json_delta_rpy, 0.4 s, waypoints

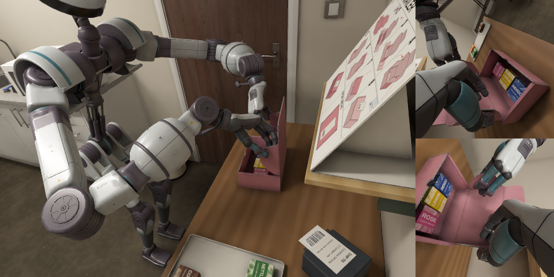R 764 -51 1023, 70 -23 -67, 34 94 3, 21, tips 21 35 153, 30 76 154, 6 76 154. L 731 134 988, 54 3 -84, 1 100 4, 40, tips 22 -26 153, 29 -86 154, 6 -86 154. Base. Camera 937 -716 1576, -42 70 -58, 90 40 -16

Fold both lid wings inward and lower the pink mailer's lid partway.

{"right": {"rotation": {"roll": 0.0, "pitch": 0.0, "yaw": -0.1}, "grip": 0.16, "thumb": {"thumb_x": 0.7, "thumb_y": 1.4, "thumb_z": -0.2}, "index": {"index_x": 0.0, "index_y": -0.3, "index_z": -0.1}, "middle": {"middle_x": -0.1, "middle_y": 0.7, "middle_z": 0.3}}, "left": {"position": {"x": -1.7, "y": -1.7, "z": -4.0}, "rotation": {"roll": -0.5, "pitch": 2.6, "yaw": -3.4}, "grip": 0.29, "thumb": {"thumb_x": 0.5, "thumb_y": -5.1, "thumb_z": 0.3}, "index": {"index_x": 0.0, "index_y": -0.1, "index_z": 0.0}, "middle": {"middle_x": 0.0, "middle_y": 0.3, "middle_z": 0.0}}, "base": {"forward": 0.1, "left": 0.0, "turn_left": 0.0}}
